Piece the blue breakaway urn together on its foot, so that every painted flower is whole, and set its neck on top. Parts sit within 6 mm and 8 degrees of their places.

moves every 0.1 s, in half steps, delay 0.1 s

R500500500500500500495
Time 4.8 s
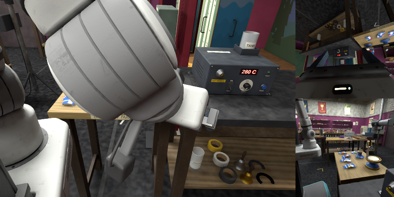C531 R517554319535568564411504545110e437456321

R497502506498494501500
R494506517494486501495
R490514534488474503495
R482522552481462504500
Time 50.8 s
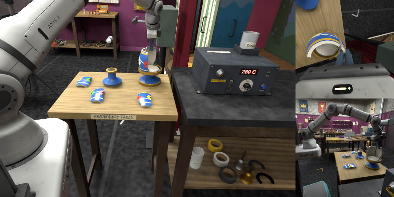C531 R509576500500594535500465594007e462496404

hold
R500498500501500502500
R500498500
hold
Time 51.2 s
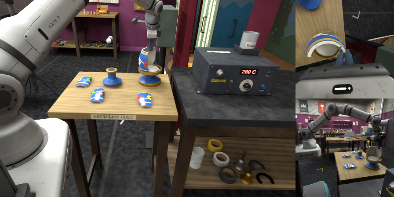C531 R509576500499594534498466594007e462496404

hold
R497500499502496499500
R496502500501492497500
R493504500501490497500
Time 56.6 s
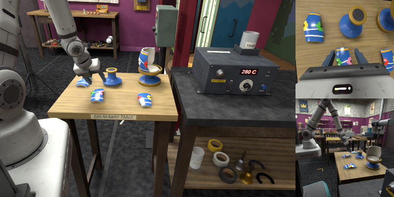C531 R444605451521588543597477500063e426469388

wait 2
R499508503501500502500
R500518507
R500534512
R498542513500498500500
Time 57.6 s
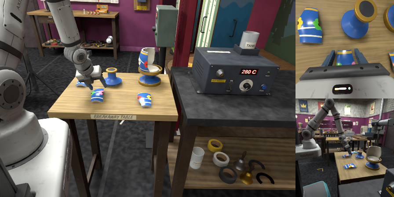C531 R444615454520588543597478500063e427476398

hold
hold
hold
hold
R500502500500500500497
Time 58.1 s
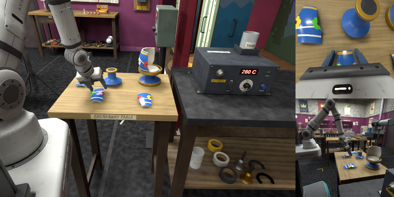C531 R444616454520588543597478500063e428477399

hold
hold
R500500500499500498497
hold
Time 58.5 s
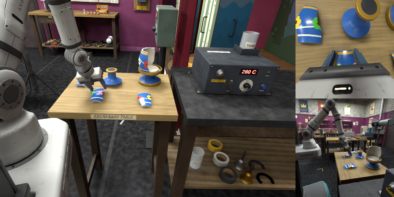C531 R444616454520588543598478500060e428477399

R500500500500500500497
hold
R502500499500500500497
hold
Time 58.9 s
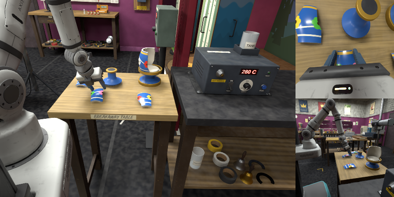C531 R444616454520588543597478500054e428477399

hold
hold
hold
R502490499497504499500
R502480499495506499500
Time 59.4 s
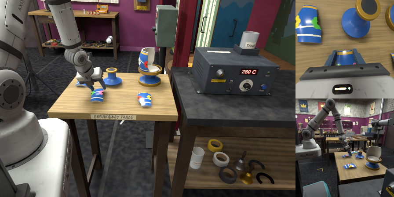C531 R444616454520588543597478500052e428477399

R500472500496508500500
R499468498494510501500
R500468496492512502500
R501468495495510503500
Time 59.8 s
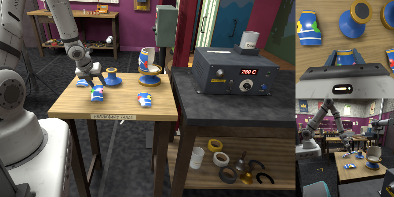C531 R444610454523590538597478495052e426474395

R501470495496510505500
R503470494496510505500
R500472493493510504500
R499474491491510505500
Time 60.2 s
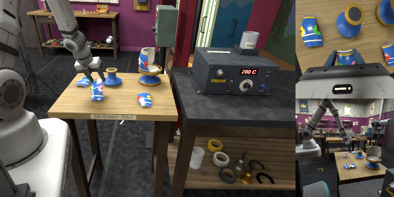C531 R444604453523592533597480488052e425470389

R499476491492510507500
R501476490491510508500
R500480488490508511500
R498484489491506512500
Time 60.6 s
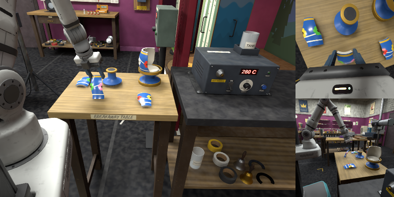C531 R445599451521594526597484482052e425467385

R499488491491504512500
R499490494493502511500
hold
hold
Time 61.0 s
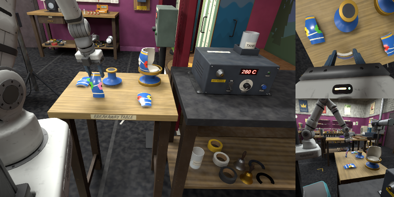C531 R444596450513597520598491481052e427466383

R501500497
hold
R499500498500500500490
R500500500500500500490
R500500500500500500490
